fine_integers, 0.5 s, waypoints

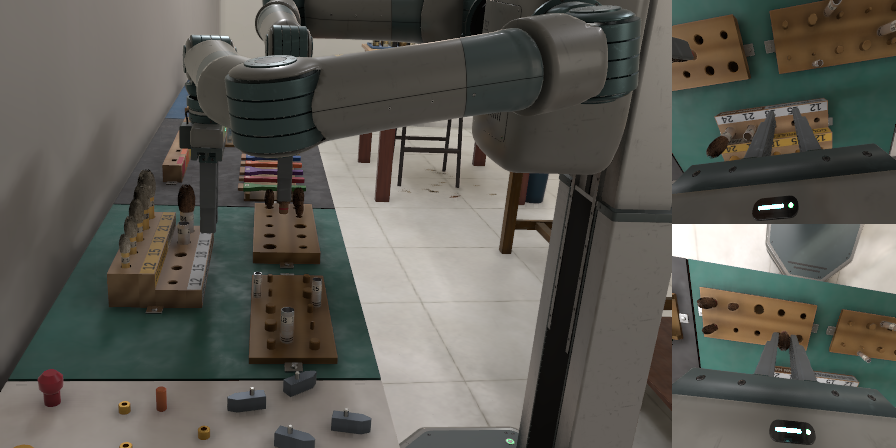R 457 -105 112, 0 0 -100, -1 100 0, 20. L 581 37 106, 1 0 -100, -1 100 0, 33. Base. Camera 489 1169 522, -10 -93 -34, -100 8 5
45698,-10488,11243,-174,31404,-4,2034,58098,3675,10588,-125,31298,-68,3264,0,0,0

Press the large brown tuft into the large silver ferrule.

60989,-5987,13844,-166,31401,-19,0,47644,22367,10828,-132,31417,-2,3264,16,-2,-4
